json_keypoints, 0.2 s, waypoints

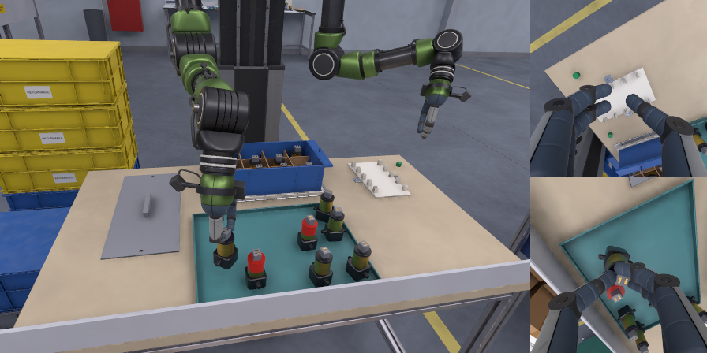R 648 -165 133, -18 7 -98, -94 29 20, 4, tips 0 -11 144, 12 4 145, -12 17 147. L 342 460 190, 0 0 -100, 85 -53 0, 17, tips 0 18 146, 12 -17 147, -12 -16 146. Base. Camera 1145 -202 561, -83 19 -52, 19 98 5
{"right": {"points": [670.1, -173.5, 250.8, 659.1, -168.6, 130.8, 636.7, -161.6, 135.6], "thumb": [0.0, -10.8, 144.1], "index": [11.5, 3.5, 144.7], "middle": [-11.5, 16.8, 147.0]}, "left": {"points": [341.7, 459.6, 309.8, 357.4, 450.2, 189.8, 325.7, 469.8, 189.9], "thumb": [0.0, 17.7, 145.8], "index": [11.5, -17.2, 146.9], "middle": [-11.5, -16.3, 146.2]}, "base": [0.0, 0.0, 0.000]}

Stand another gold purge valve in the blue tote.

{"right": {"points": [623.0, -175.4, 264.4, 613.2, -166.0, 144.8, 598.2, -153.4, 148.7], "thumb": [0.0, 1.7, 138.6], "index": [11.5, -2.0, 142.2], "middle": [-11.5, 0.3, 140.5]}, "left": {"points": [341.4, 459.7, 309.9, 356.8, 450.4, 189.8, 325.6, 469.7, 189.9], "thumb": [0.0, 17.6, 145.8], "index": [11.5, -17.3, 146.7], "middle": [-11.5, -16.4, 146.2]}, "base": [0.0, -0.2, 0.000]}
